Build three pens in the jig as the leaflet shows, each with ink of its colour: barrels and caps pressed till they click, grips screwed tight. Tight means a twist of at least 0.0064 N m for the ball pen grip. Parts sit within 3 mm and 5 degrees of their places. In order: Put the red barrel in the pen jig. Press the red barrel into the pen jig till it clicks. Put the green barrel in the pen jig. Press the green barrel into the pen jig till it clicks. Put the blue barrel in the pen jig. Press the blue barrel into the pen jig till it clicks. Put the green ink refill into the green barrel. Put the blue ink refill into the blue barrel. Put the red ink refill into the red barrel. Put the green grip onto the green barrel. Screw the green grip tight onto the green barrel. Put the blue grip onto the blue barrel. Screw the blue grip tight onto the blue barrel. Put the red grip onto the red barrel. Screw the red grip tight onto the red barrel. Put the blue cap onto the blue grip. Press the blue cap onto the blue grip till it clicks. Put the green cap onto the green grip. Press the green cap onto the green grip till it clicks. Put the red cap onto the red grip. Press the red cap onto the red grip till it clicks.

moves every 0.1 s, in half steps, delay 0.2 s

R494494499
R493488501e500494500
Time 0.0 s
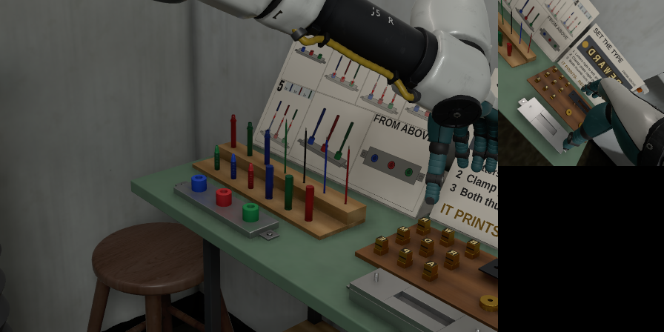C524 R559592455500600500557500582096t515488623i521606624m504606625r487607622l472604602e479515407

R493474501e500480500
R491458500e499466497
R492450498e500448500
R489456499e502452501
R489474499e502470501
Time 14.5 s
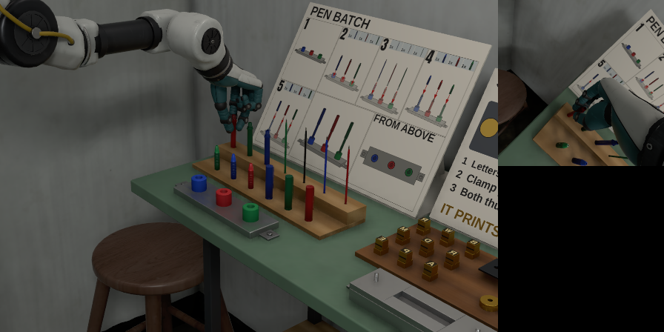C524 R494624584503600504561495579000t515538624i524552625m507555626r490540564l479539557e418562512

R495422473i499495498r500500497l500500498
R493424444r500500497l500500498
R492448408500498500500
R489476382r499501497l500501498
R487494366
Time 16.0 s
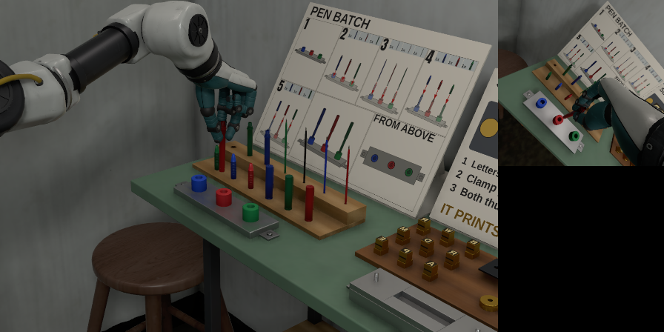C524 R490609534503600504559494581000t515538624i524551625m507554626r490542557l478542552e422568453

hold
R501498498t502508498i499497499m499494497r500501499
R500498500
hold
hold
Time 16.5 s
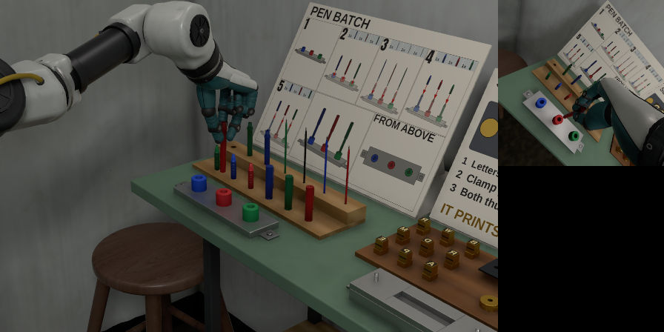C524 R491609534503600504559495581000t516538625i524552626m507554625r490542557l478542552e422568453

R495516502
R495534502
R496544500t500509497i498496498
R497534501
R497524501
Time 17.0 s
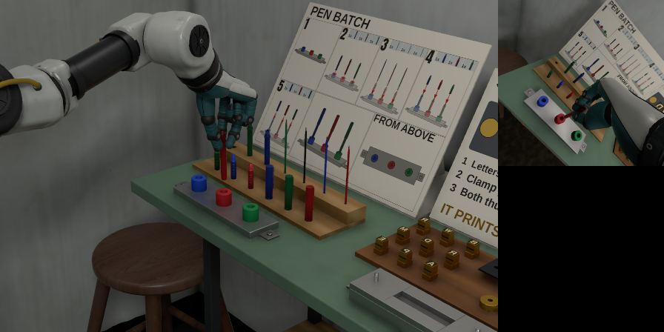C524 R490613534503600504559495581000t517538625i524552626m506553625r490543556l478542552e421570454

R497516501
R499508502
hold
hold
Rt499508497m500496498
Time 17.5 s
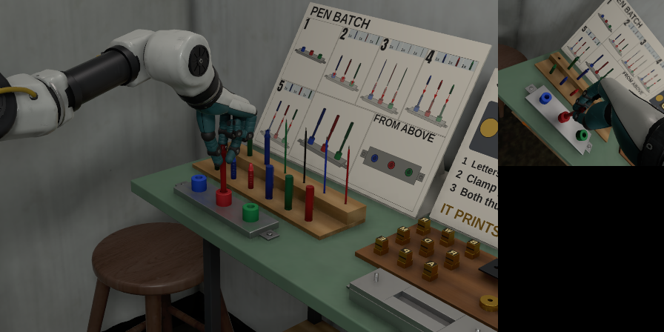C524 R490619534503600504559495581000t516538625i524552625m506553625r490543556l478542552e418571456

hold
hold
hold
R497496501
hold
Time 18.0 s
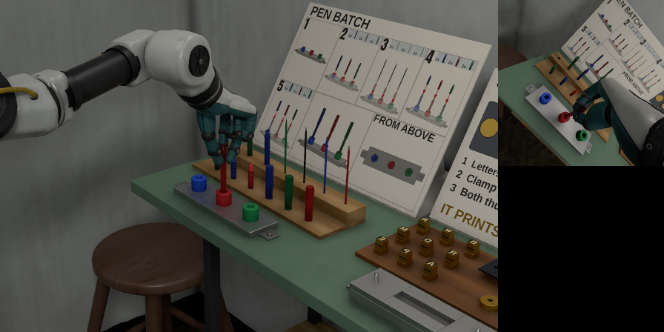C524 R490619534503600504559495581000t516538624i524552625m507554625r490543556l478542552e418572456

hold
R497496501
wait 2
R498506499t500511496i499495498m499494497
R500514500t500512496
R498522499m499493497l500500499
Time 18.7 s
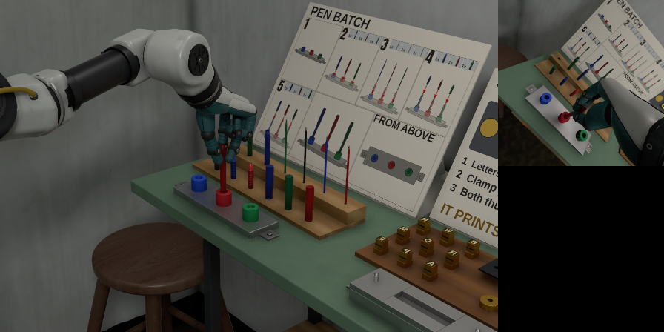C524 R490619534503600504559495581000t516538624i524552625m507554625r490543556l478542552e418572456

R498522499i499495499
R496520498
hold
hold
hold
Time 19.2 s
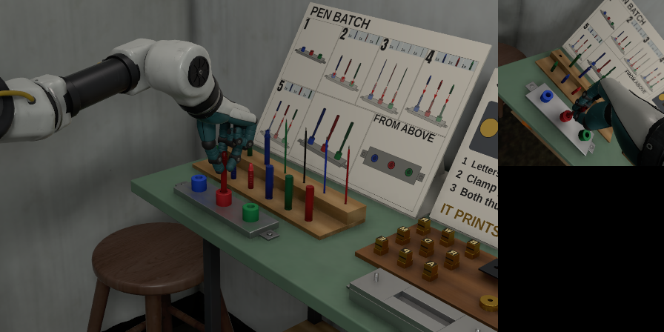C524 R490622534504600505559494581000t516539624i524551626m506553625r490543556l478542551e417572457

R498500499t500505498i499498499m500497498
R497494501t501500500i499500500m500499500
R497484501t500498500i500502500m500502500
R497472501t500496500i500506501m500504500
R498456499t500492500i500509499m500509499r500499502l500499501
R497450496t499491500i500515500m500509499r500497503l501497503
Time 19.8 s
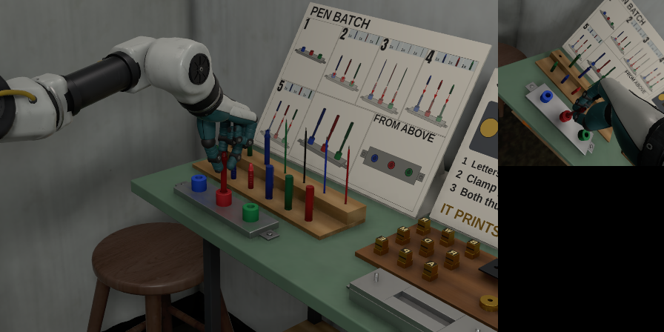C524 R490621534503600504559495581002t516537624i524553626m506555626r490543556l478542551e417572457

R497458488t499495500i500508499m500506500r500498506l501498505
R496474480t499499500i500503500m500502501r500499504
R497490479m500499501r500500503
R496500485t500501500r500500502l500501503
R496508494r500500502
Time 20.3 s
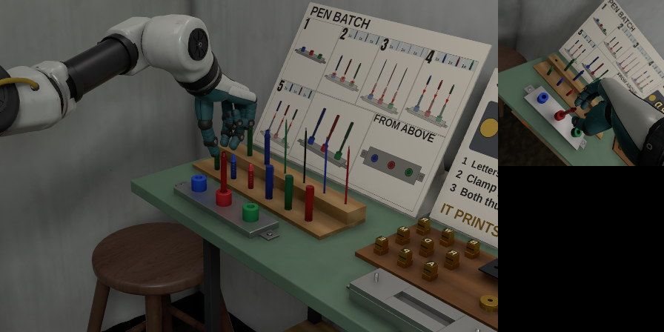C524 R490613531503600504559495581020t515529624i524564625m506565625r490540561l478539556e421569451

R498510499r500500502l500500502
R498516499r500500502l500500501
R495522496r500500502l500500501
R496526494r500500502l501500501
R496526494
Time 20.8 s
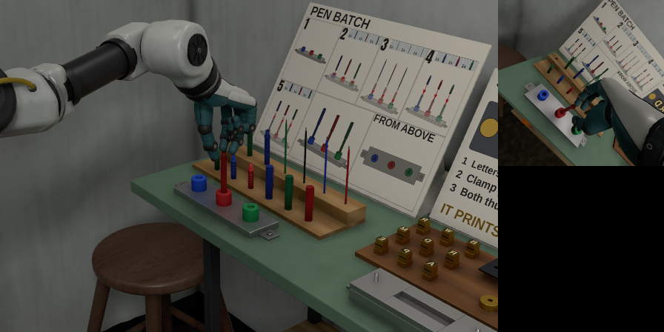C524 R490614530504600505559494581018t515530624i524562625m506563626r490540564l478540558e421568449

R497526496i501504502
Ri501505502
Rl500499500
Ri501506502
hold
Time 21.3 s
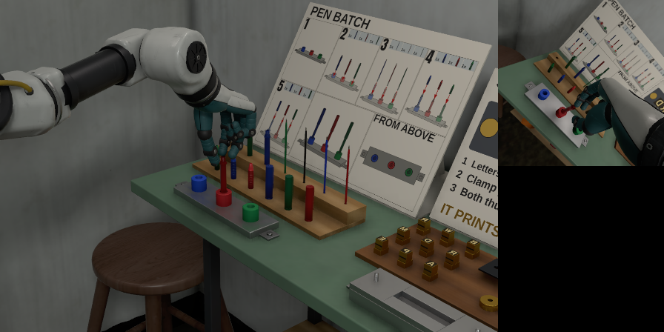C524 R490616530504600506559493581017t515530624i523560624m506563626r490540566l479540559e420568449

R497514496i501506502
R498508499i500506502
R497504501i500506502
R498498504
R499488506
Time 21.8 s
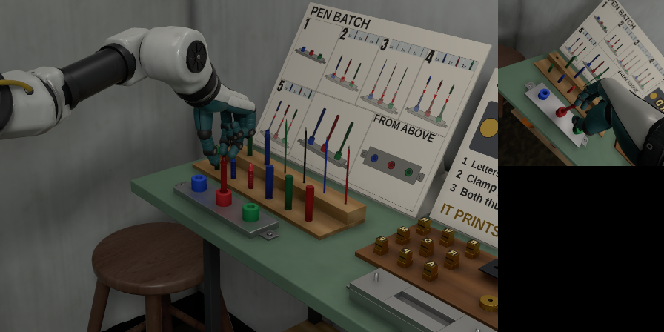C524 R490616530504600506559493581019t515530624i524564625m506563626r490540566l479539559e420568449

R502470510
R505464527i500499500
R511474552i500496499
R519490582500502500500
R527498608i500497499
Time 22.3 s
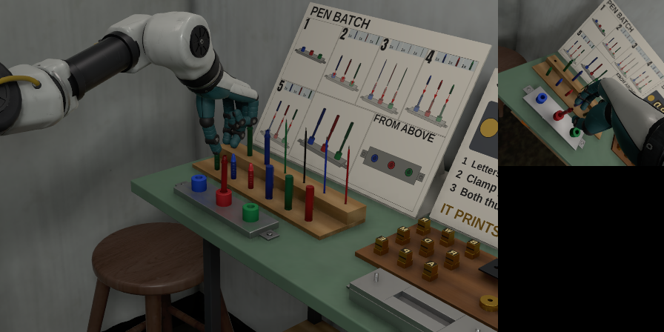C524 R491611533503600504559495581020t515530624i524567627m506563626r490540566l479539559e421568450

R530500620500502500500
R531502627498502499500
R530500620
R526498609501502498500
R519504582501502498500
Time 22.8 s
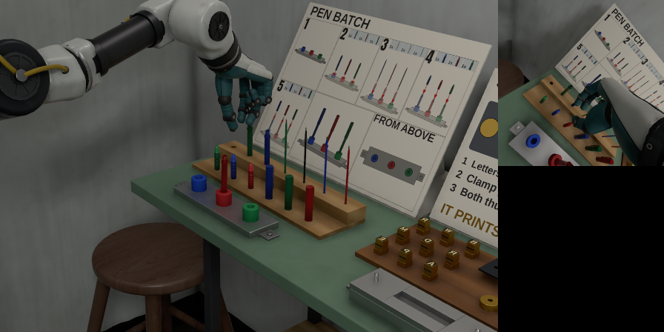C524 R498612559502600504560495580018t515530624i524563626m506563626r490540566l479539559e421571483

R512514554
R505518527
R500510509
hold
hold
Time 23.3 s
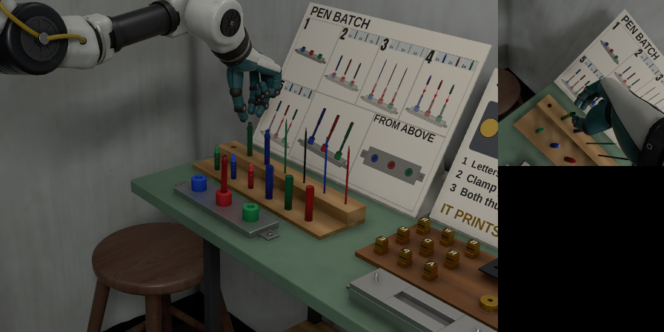C524 R502615575503600504561495579018t515530624i524563625m506563626r490540566l479539559e423563505

hold
hold
hold
R498514499
R497530496
R497542496
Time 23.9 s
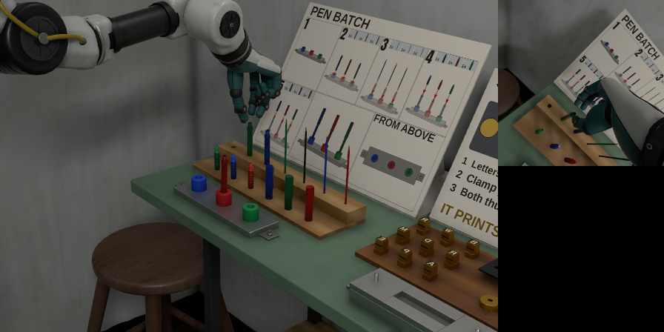C524 R502615575503600504561495579018t515530624i524563625m506563626r490540566l479539559e423563505

R496540498
R497526501
hold
hold
hold
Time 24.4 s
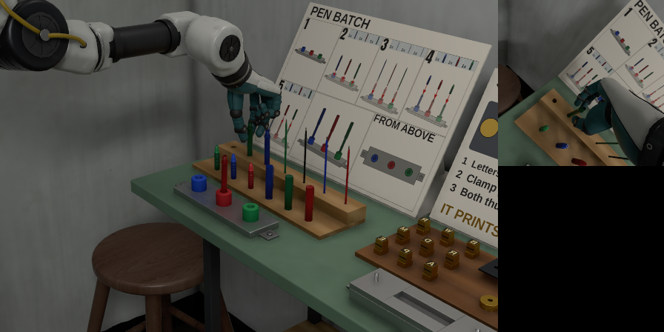C524 R502624575503600504561495579018t515530624i524563625m506563626r490540566l479539559e423562507

hold
R496496498
Rt500504500i500495500m500494500
hold
Rt500504500i500494500m500494500
Rt500504500i500494499m500494499
Rt500504500i500494500m500494500
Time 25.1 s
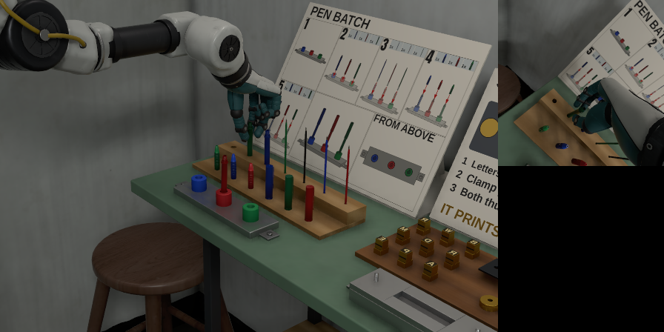C524 R502624575503600504561495579011t515533624i524559626m506558626r490540566l479539559e423562507

Rt500504500i500495500m500495500
Rt500499500i500495500m500496500
Rt500504499i499499499m500499499r500500499
Rt501509497i499498498m500498497r500500497l500501498
Ri499500499m500499498l501500497
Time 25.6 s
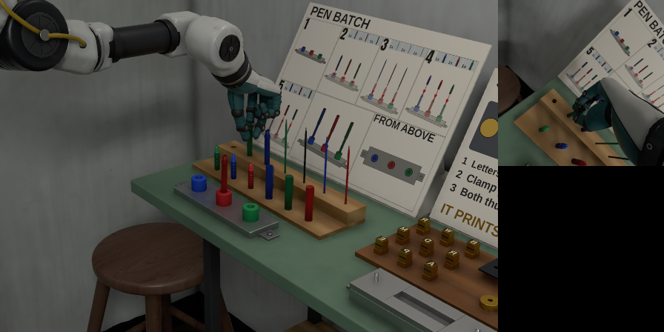C524 R502624575503600504561495579003t515535625i524552626m506552626r490540566l479539559e423562507

R498492499t501509497i499497499m500496498r500500497
R498468499t500507498i499495499r500500497l501501498
R498442495i499494498r500500497l500500498
R497422474r500500497l500500498
R496422443r500500497l500500498
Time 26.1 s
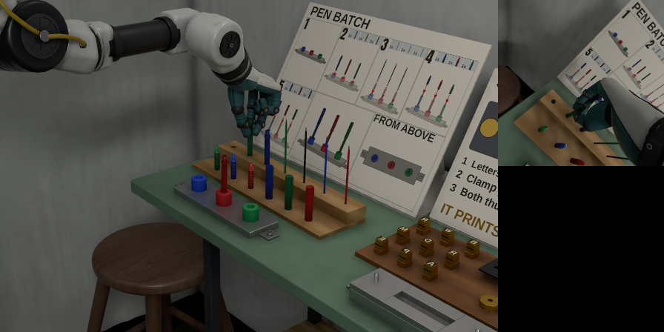C524 R502621575503600504561495579000t515538624i524554626m506552625r490540562l479540556e423563506

R496444405
R497472379
R497494360499498502500i499496499r499501498l500501498
R497496355
R497498355500498500500
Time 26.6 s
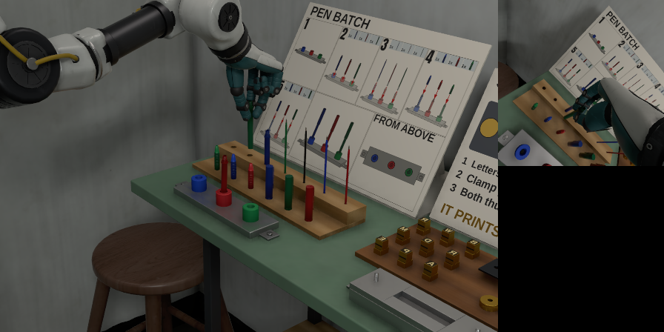C524 R502609556504600504561494579000t515537624i524553625m506552625r491540559l479540553e424569488

R496496361500498500500m500497499r500502499l500501499
R495496387
R496496419
R495498458
hold
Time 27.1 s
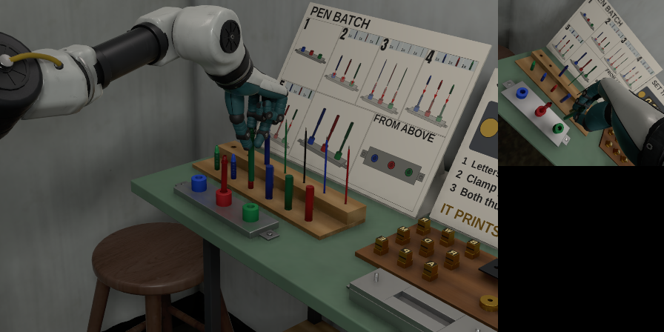C524 R502609524504600504560494580000t515537624i524553626m506552625r490542557l478541551e429562448

hold
hold
hold
hold
R499516502
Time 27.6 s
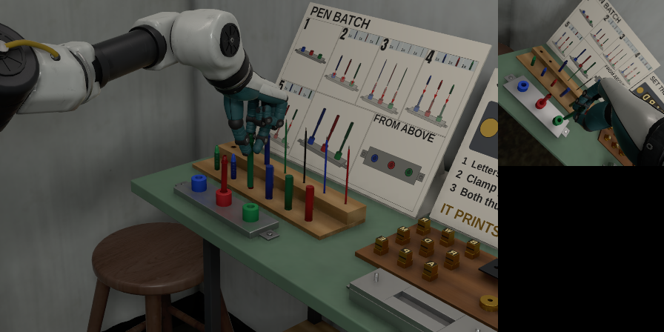C524 R501609521503600504560495580000t515537624i524553626m506552625r490542556l478542551e430557441

R498534504
R497542505
R498536504
R499526502
R497516501
R497506501
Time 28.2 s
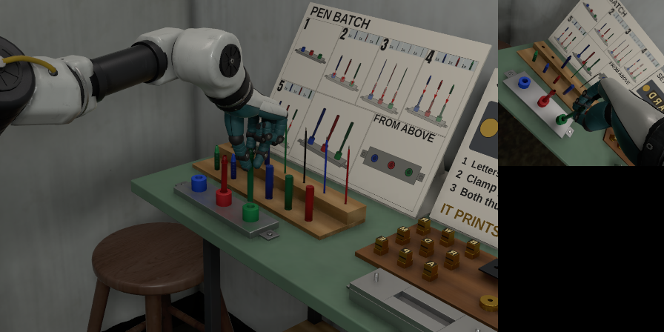C524 R501616521503600504560495580000t515537624i524553626m506552625r490542556l478542551e427562445

hold
hold
hold
R499506497t501510497i498494498m499495498
R499514493t502511497
R499522493i498493497r500501499
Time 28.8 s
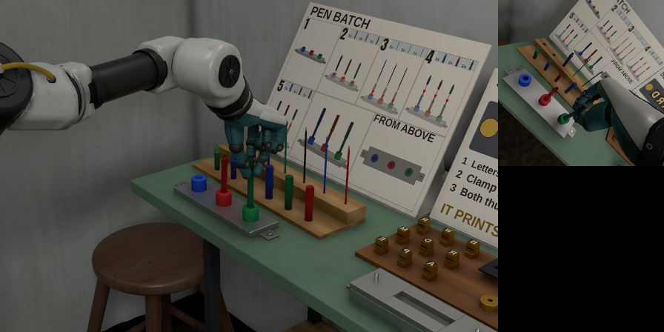C524 R501618521503600504560495580000t515537624i524553626m506552625r490542556l478542551e426563447

R498522495t501511496i498494497m500495497
R496520498
hold
hold
hold
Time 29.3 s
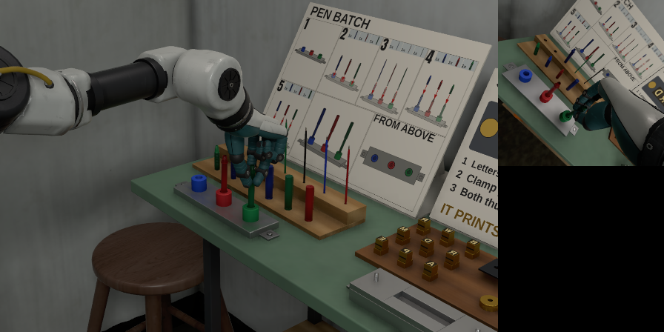C524 R502622520504600505560494580000t516539623i524553625m506550624r490543556l478542551e425564448

R498500499t500508497i499495498m500498499r500500501
R498494499t499501499i500501499m500504500r500499502l501498502
R498484499t499494500i501508500m500511501r500499505l500499504
R499470502t499491501i500510500m500512501r500498505l500498505
R497454501t499491501i500508500m501511501r500499504l500499504
R495450496t499495501i499504500m500505501l500500502
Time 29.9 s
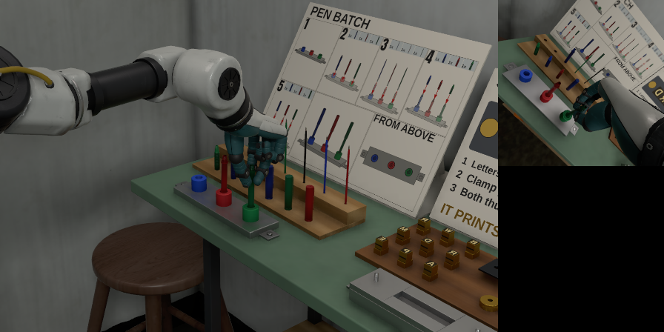C524 R501622520503600504560495580002t516538623i524557625m506554624r490542558l479540553e425564447

R496460485m500501500r500500502l501500502
R496474480i500499500r500500502
R495490482l501499502
R495498487r500500502l500500502
R496506494
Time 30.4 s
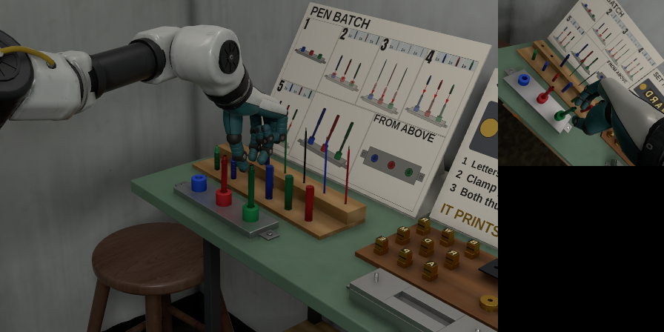C524 R501613518504600504560495580019t515530624i524564625m506564625r490541563l479539558e429558440

R496512498
R496518498r500499501
R498522495
R496526494i500502501
R498526495i500504502
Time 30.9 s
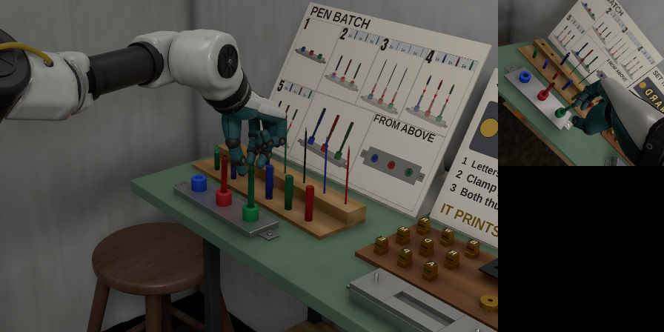C524 R501614516504600505560494580018t515530624i524561624m506564625r490541565l479539560e428557438

R498524495496500503500i500506503
Ri501507503
Ri501507503
Ri501508503
Ri501509503
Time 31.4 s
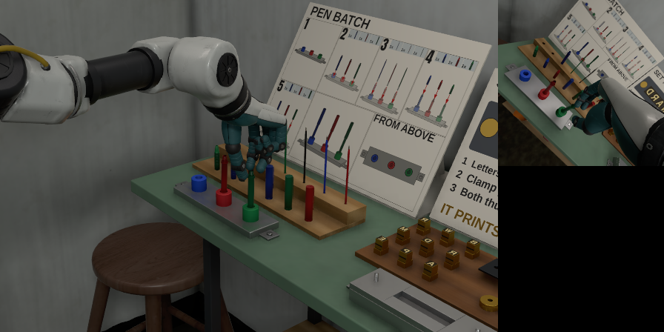C524 R501616516504600506559493580017t515530624i523559624m506564625r490540566l479539560e428558439

hold
R496516498i502508502
R497512501i502508501
R497506501
R499500502
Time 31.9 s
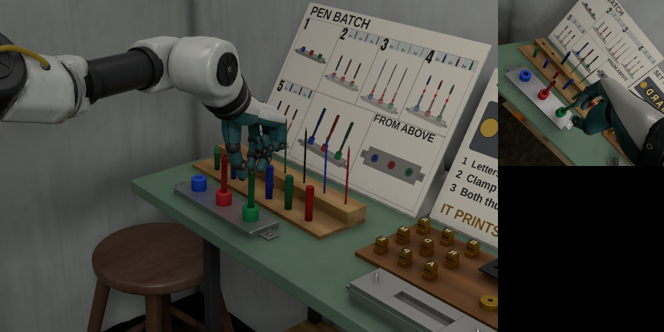C524 R501616516504600506559493580018t515530624i523562626m506564625r490540566l479539560e428558439

R500490504
R500468509497502501500
R502450523498510499500i499500500
R507454552500524500500i499495499
R512472583500540500500i499494499
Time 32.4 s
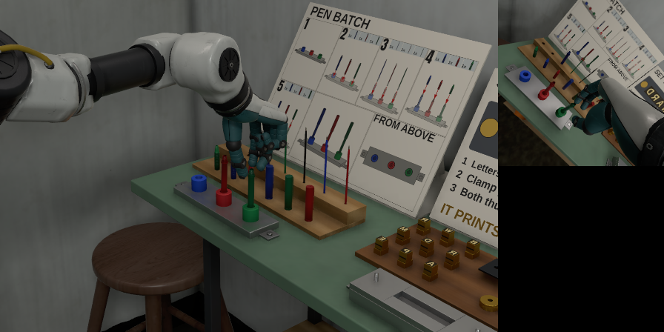C524 R501614516503600504560495580022t515530624i525569627m506564625r490540566l479539560e429557439

R518490612500552500500
R521496629498560499500
R523502641498564499500
R520502637498564499500
R517504625499558497500
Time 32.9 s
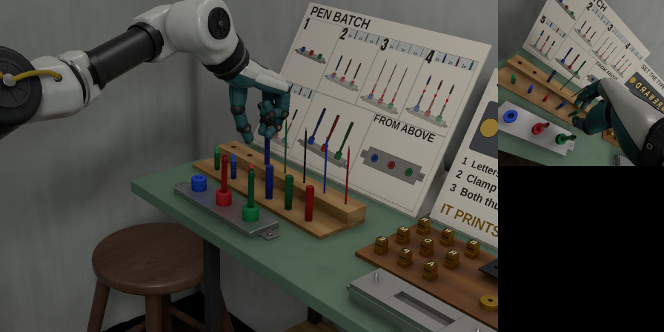C524 R505608536504600503583495556019t514530624i524564626m506564625r490540566l479539560e423570467

R514512602499548497500
R508528568499532497500
R503536537501518498500
R499526511
R499508502
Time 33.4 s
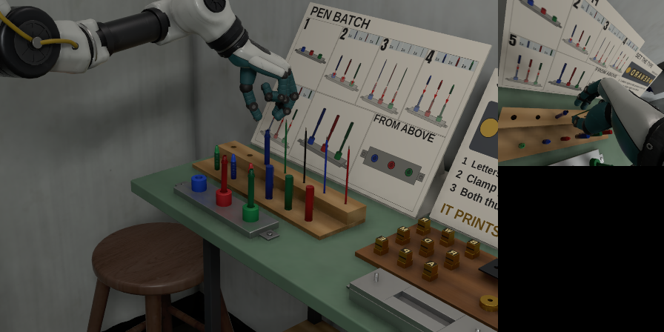C524 R509611563505600501599495516019t514530624i524563626m506564625r490540566l479539560e420564508

hold
hold
hold
hold
hold
R496496498
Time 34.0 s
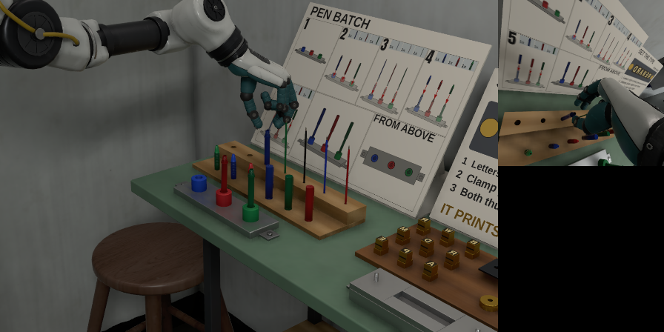C524 R510615565505600501599495513019t514530624i524563626m506564625r490540566l479539560e420562510

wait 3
R495512497
R495528497
R492542498
R496538500
R496524500
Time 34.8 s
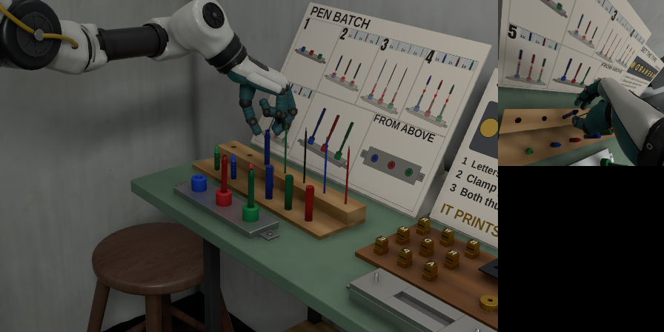C524 R509619564505600501599495513019t514530624i524563626m506564625r490540566l479539560e420563510

R497508501
R497498501500500500500
hold
hold
Rt501505500i500494500m500496500
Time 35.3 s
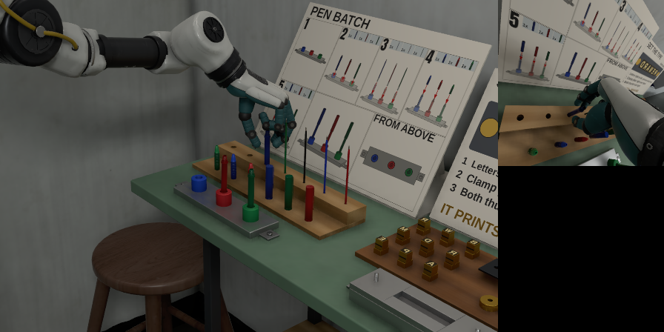C524 R509624565505600501599495513019t514530624i524563626m506564625r490540566l479539560e420562511

hold
Ri500494500m500496500
Rt500504500i500494500m500495500
Rt500504500i500494500
Rt500504500i500494500m500495500
Rt500505500m500495500
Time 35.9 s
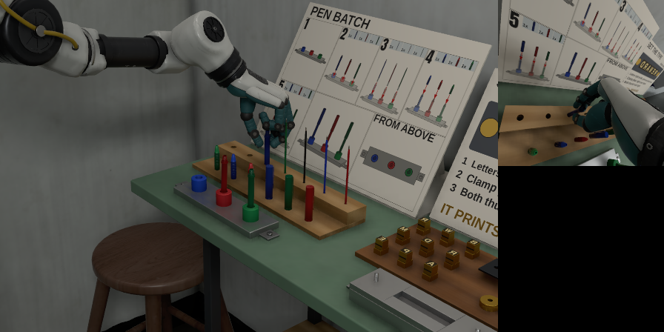C524 R509624565505600501599495513008t515535624i524557626m506559625r490540566l479539560e420562511

Rt500502499i499498499m500499499
Rt500506497i499496498m500498498r500500499l500500499
Rt501509497i499496498m500498498r500500497l501500497
R498482499
R498460499m500496499r500500497
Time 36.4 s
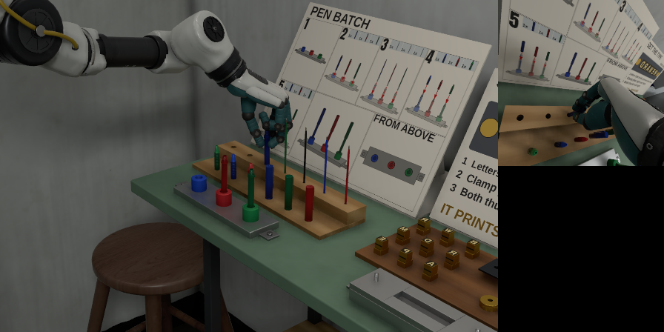C524 R509624565505600501599495513001t515537624i524552626m506556625r490540566l478539559e420562511

R489440495500498500500t500506498m500495498r500500497l501500498
R474432486500494500500l500500498
R449444472500486500500r500500497l500500498
R426462459498480499500t500506498r500500497l500500498
R407480448498476499500
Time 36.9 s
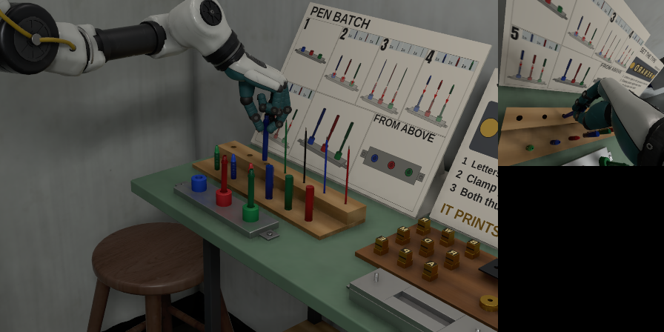C524 R507615564505600501599495514000t516539624i524550625m507556625r490540561l479539556e418565508

R395486442500472500500r500501498l500501498
R398488444499472502500
R416490454499476502500
R444492469499484502500r499501499l500501499
R472496485
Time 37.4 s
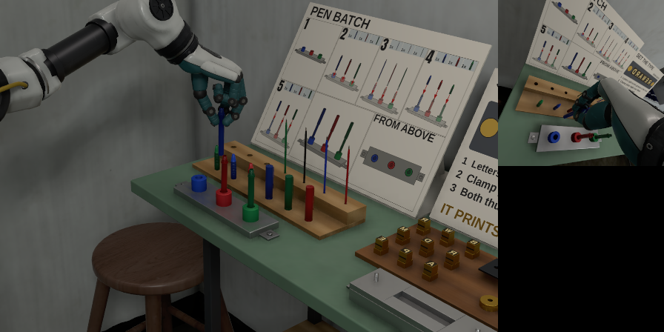C524 R486609552506600502594494533000t516539624i524550625m507556625r491541558l479540553e405578487

hold
R499498502i499498500r500502499
hold
hold
hold
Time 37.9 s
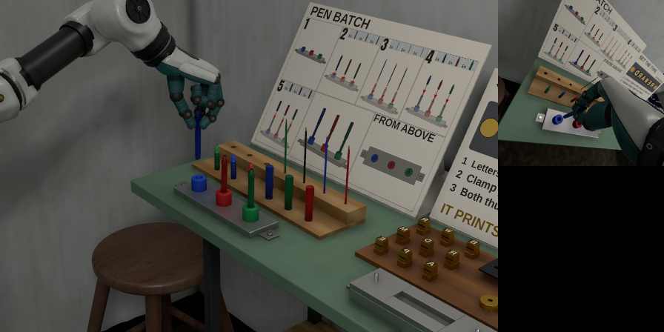C524 R479609548505600502592495540000t516539624i524551625m507556625r490542557l478541552e400581481

R496516498
R496534498
R496544498
R498534499
R497526501
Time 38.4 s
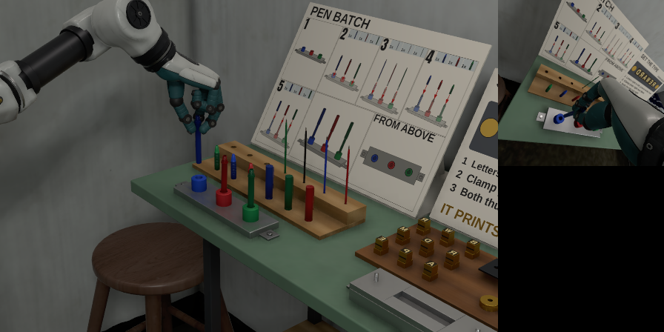C524 R479612547504600502592495540000t516539624i524551626m507556625r490543556l478541552e400581481

R496518500
R497508501
hold
hold
hold
